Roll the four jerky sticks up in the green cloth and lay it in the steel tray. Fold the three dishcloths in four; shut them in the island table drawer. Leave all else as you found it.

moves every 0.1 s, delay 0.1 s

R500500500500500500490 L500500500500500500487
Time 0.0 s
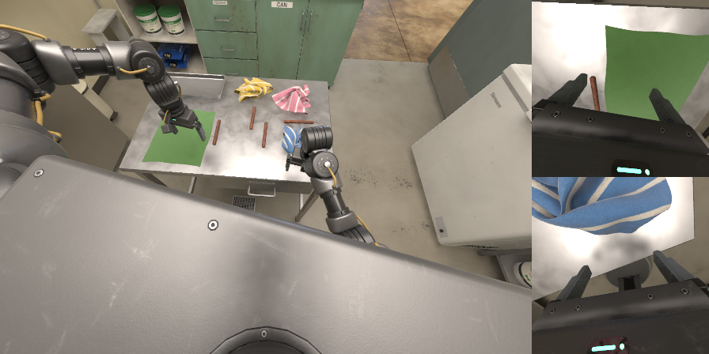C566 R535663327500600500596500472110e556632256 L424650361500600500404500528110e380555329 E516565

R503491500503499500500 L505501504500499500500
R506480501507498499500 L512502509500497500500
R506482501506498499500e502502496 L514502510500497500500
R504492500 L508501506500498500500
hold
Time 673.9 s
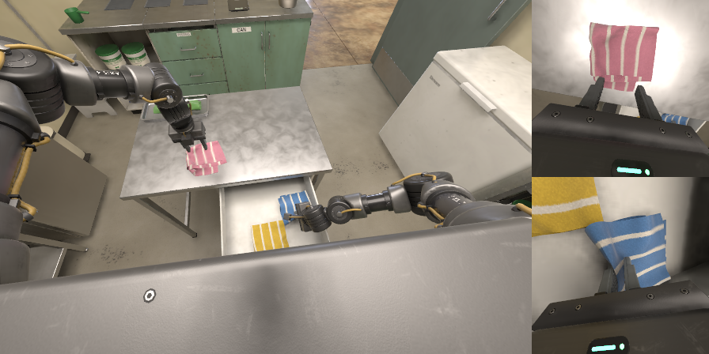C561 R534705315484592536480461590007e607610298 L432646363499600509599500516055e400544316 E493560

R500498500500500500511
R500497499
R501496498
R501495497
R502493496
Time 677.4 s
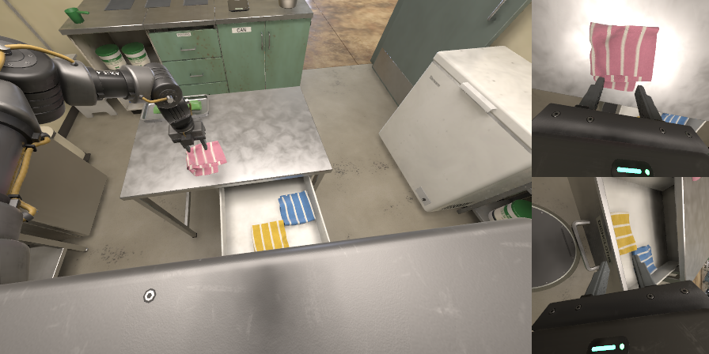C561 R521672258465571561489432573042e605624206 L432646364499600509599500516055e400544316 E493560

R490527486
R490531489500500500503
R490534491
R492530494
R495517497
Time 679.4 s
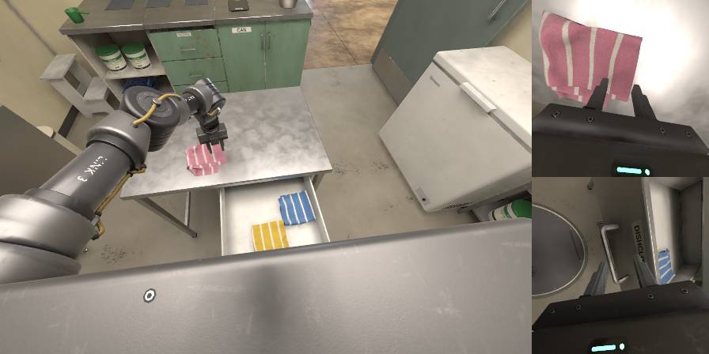C561 R515689251465571561490433573045e599627207 L446666376495600498594506533042e443571319 E493560

L504516505e515518493
L501510502e503507497
Le499501500
hold
hold
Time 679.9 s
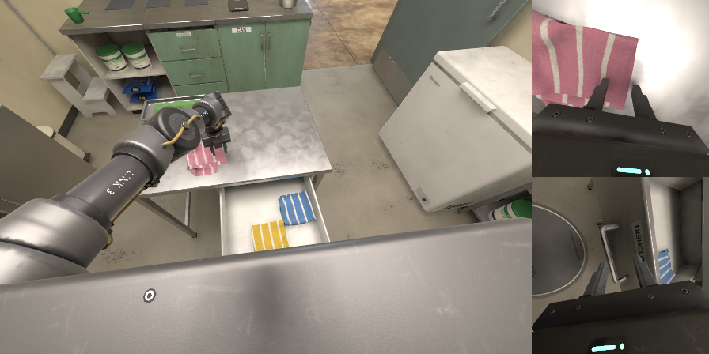C561 R515689251465571561490433573045e599627207 L447671377495600499594506533042e447576317 E493560

hold
hold
hold
hold
hold
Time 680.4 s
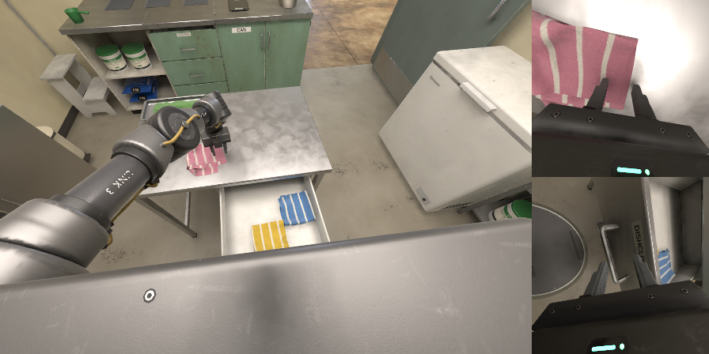C561 R515689251465571561490433573045e599627207 L447670377494600499594506533042e446576317 E493560

hold
L499500500
L499501500
L498503499
L498504498
L498503499500500500492
L498501500
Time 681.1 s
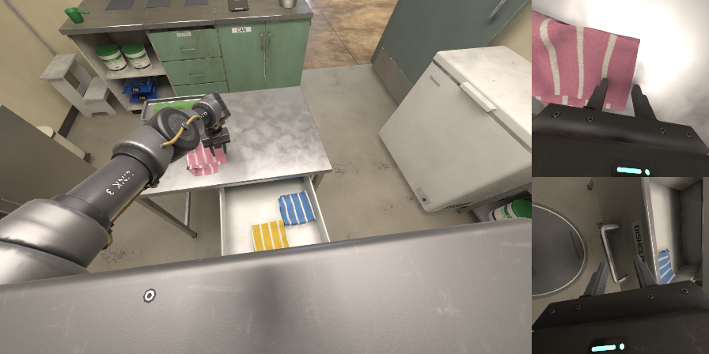C561 R515689251465571561490433573045e599627207 L446672376495600499594506533042e446577317 E493560

L498500500500500500487
L498501500
L498502499500500500493
L498503499
L498504499500500500493
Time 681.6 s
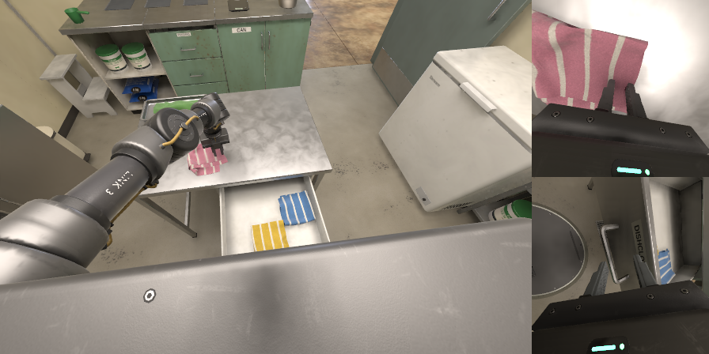C561 R515689251465571561490433573045e599627207 L445672376494600499594506533020e445577317 E493560

L498504499
L498503498500500500495
hold
L499504498500500499495
L498504498
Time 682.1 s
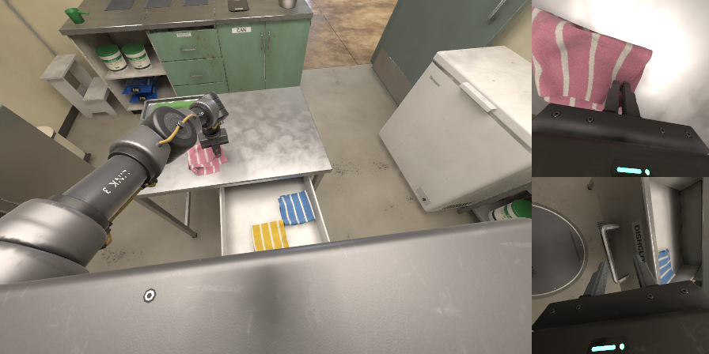C561 R515689251465571561490433573045e599627207 L444672376494600499594506533002e444576318 E493560

L498503498
L498503498
L497504498
hold
L497503498
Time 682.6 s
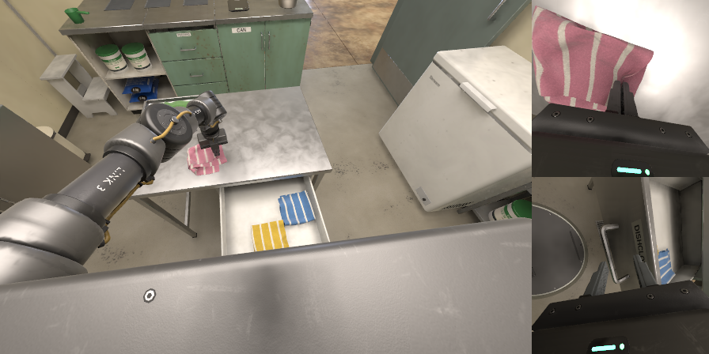C561 R515689251465571561490433573045e599627207 L443672376495600500594505533002e442575318 E493560

hold
L498503498
hold
hold
hold
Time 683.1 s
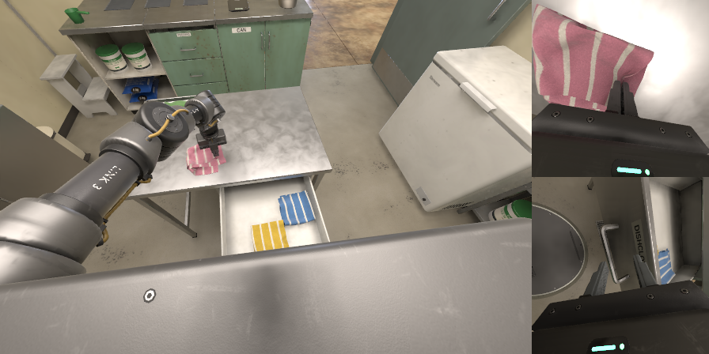C561 R515689251465571561490433573045e599627207 L442672376495600499594505533002e440575318 E493560

L500501499499500500510
L500499500499500500512
L501498500500500500500
L502497500500500500513
L503497500
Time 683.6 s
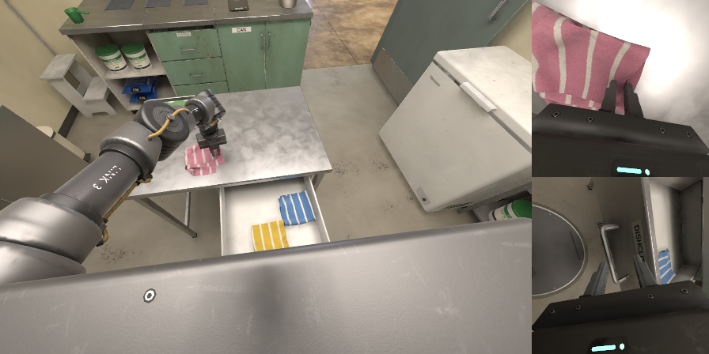C561 R515689251465571561490433573045e599627207 L443671375494600499594506533025e441574318 E493560

L505497501500500501510
L507498501
L508498501500500501511
L507499501500500501500
L505499500
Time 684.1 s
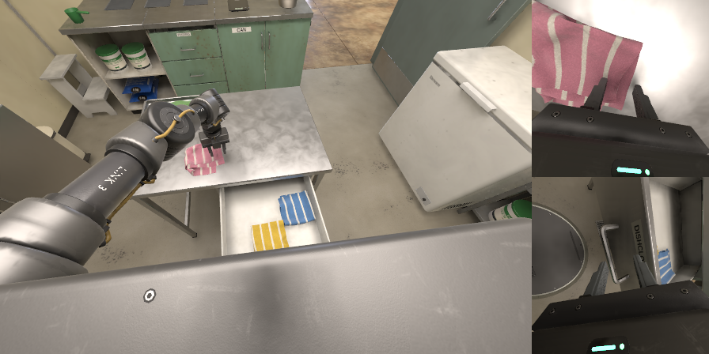C561 R515689251465571561490433573045e599627207 L446670376493600499594507533046e445575318 E493560

L504501500500500501500
L501502500
L501505499
L500505498
L500504498
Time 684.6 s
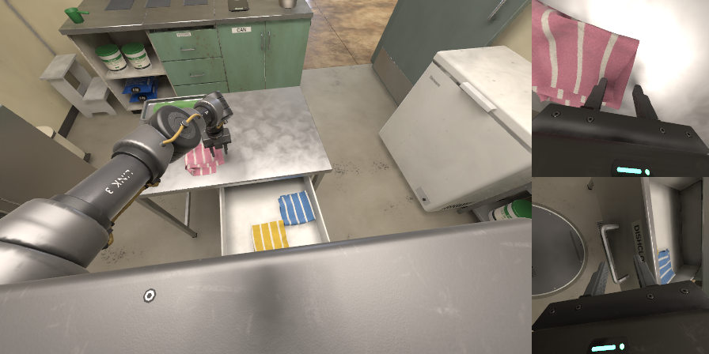C561 R515689251465571561490433573045e599627207 L447671375492600499594508533046e447576317 E493560

hold
hold
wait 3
L500502500
L500503499
L500504499
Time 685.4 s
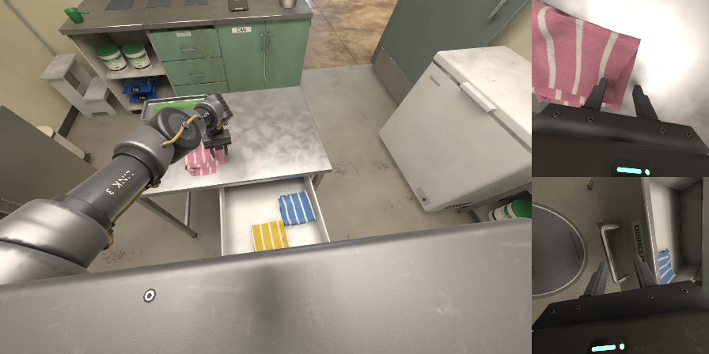C561 R515689251465571561490433573045e599627207 L447672375492600499594508533046e447577317 E493560

hold
hold
hold
L499504498499500500495
L497504498
L496503497499500501490
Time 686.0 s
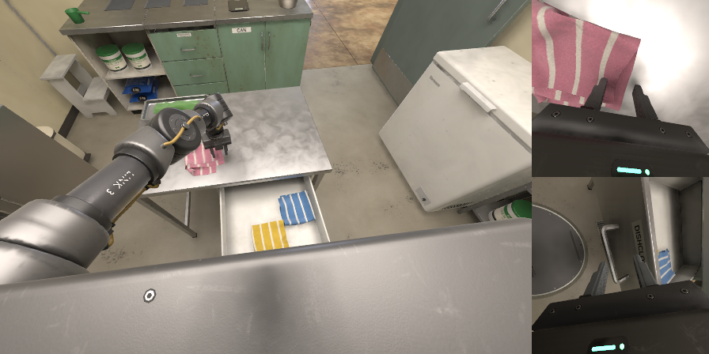C561 R515689251465571561490432573045e599627207 L447672376493600499594507533046e446577317 E493560

L494503497
L494503497500500501494
L493503497
L495503498500500500495
L496503498
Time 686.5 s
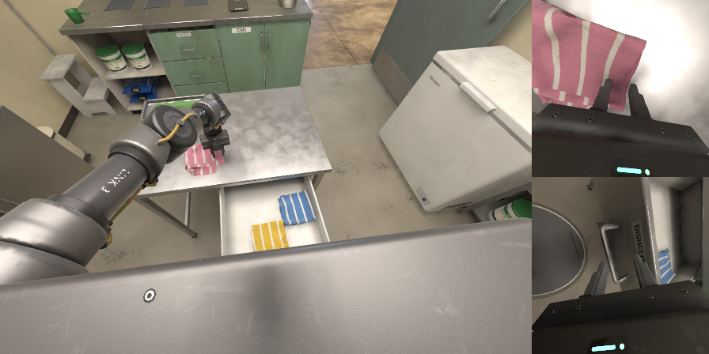C561 R515689251465571561490432573045e599627207 L445672375492600499594508533025e444576318 E493560

L496504498500500500495
L496504498
L497504498499501500495
L497504498
L498504498500500500495
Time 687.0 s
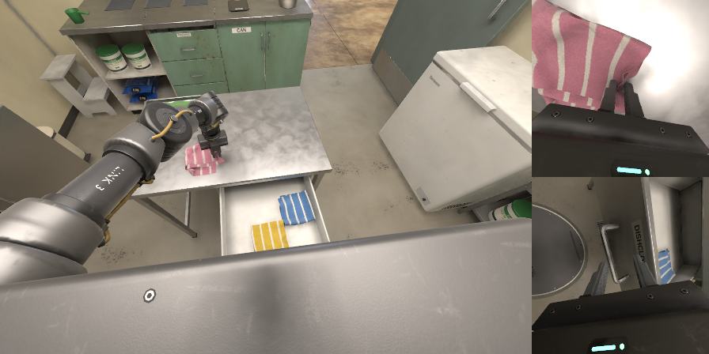C561 R515689251465571561490432573045e599627207 L443672374492600498594508533015e443575318 E493560

L497504498
L498504499500500499497
L498504499
L499504499500500500495
L499504499
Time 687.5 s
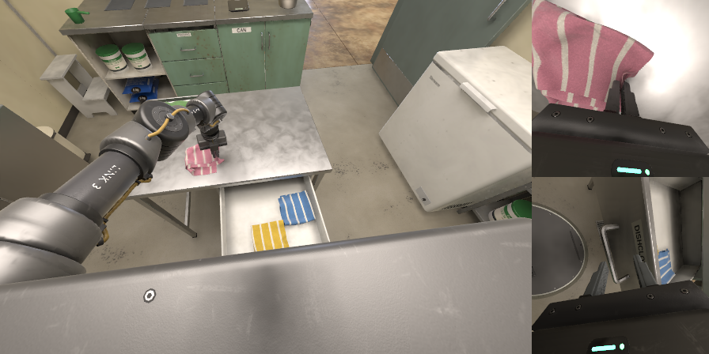C561 R515689251465571561490432573045e599627208 L442672374492600499594508533003e440574319 E493560

L499504499
hold
hold
L498504499
hold
hold
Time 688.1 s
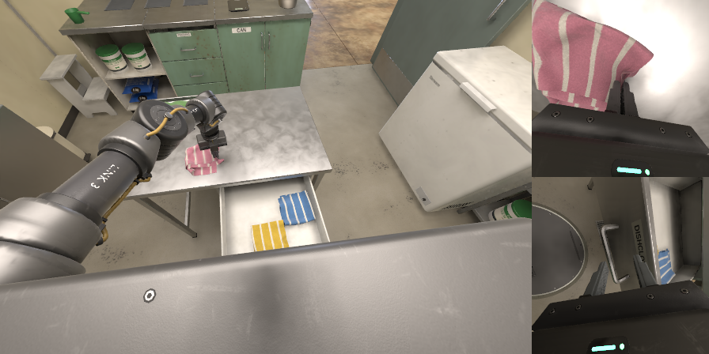C561 R515689251465571561490432573045e599627207 L442672374492600499594508533003e440574319 E493560

hold
L499503499
hold
hold
hold
L496496498500500499500
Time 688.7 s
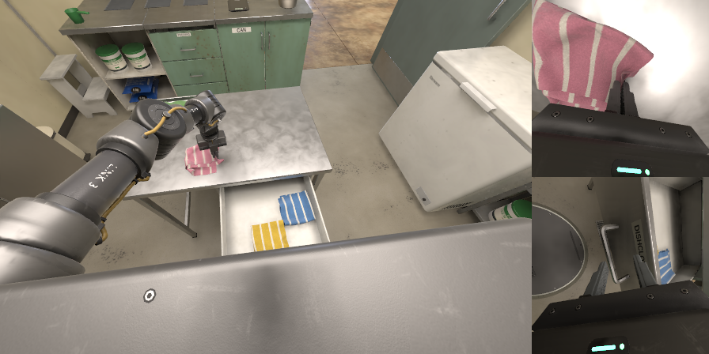C561 R515689251465571561490433573045e599627207 L442672374492600499594508533003e439574319 E493560

L494487498501501498500e470484504
L491480498502501498500e461478504
L491477498503502498500
L490476497502502498500
L489475497502502498500
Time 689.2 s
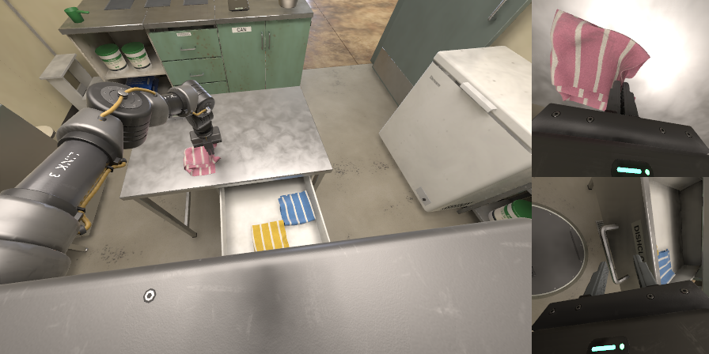C561 R515689251465571561490433573045e599627207 L438663373495600503595504531003e423563321 E493560

L486475497502501498500
L483475496502501498500
L480476495502502498500
L479477495502502498500
L479480495502502498500
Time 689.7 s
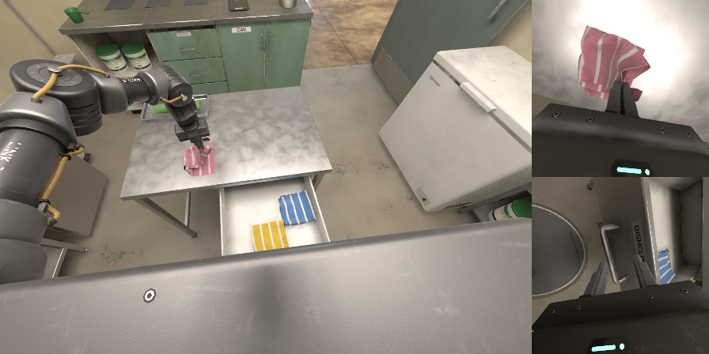C561 R515689251465571561490433573045e599627207 L429650371498600507596500528003e405552318 E493560

L480483495501502499500
L480486495501502498500
L479488495502502498500
L477489494503502497500
L477490494502502497500
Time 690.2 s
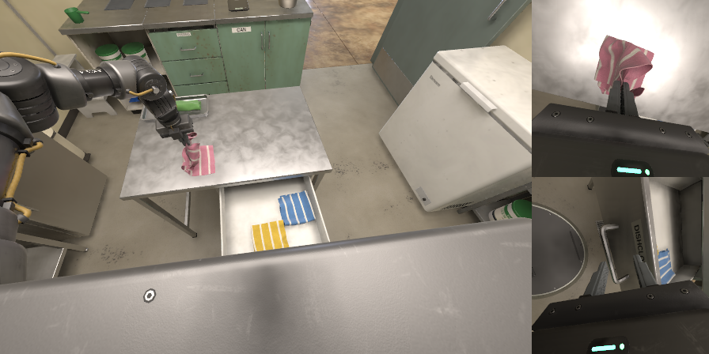C561 R515689251465571561490433573045e599627207 L419643368501599510597496525003e391547312 E493560

L476492493502501497500
L476493494502502497500
L474495493502502497500
L476497493502502497500
L484499495
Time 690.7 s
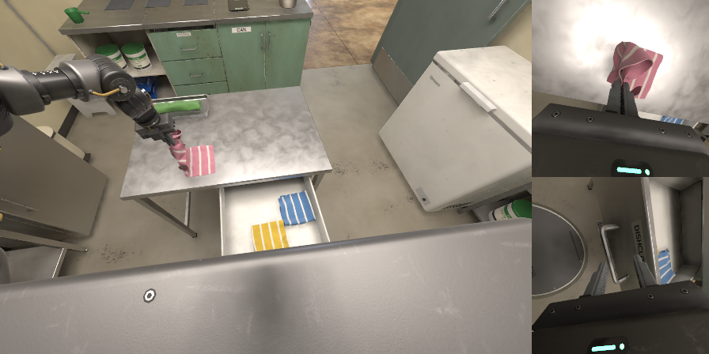C561 R515689251465571561490433573045e599627207 L406640365507599514597490522003e378545305 E493560

L494499498
hold
hold
hold
hold
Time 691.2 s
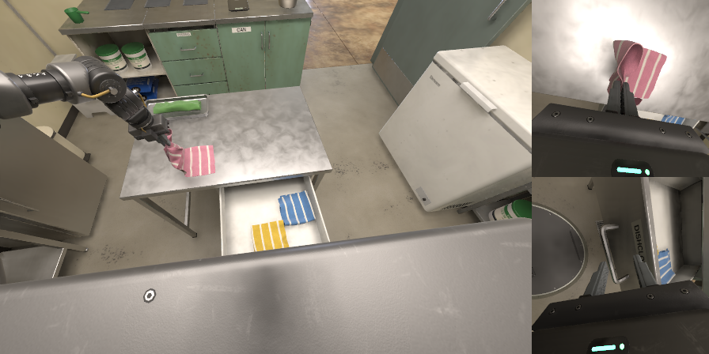C561 R515689251465571561490433573045e599627207 L405640364507599514597490521003e377544304 E493560

hold
hold
hold
hold
L500500500
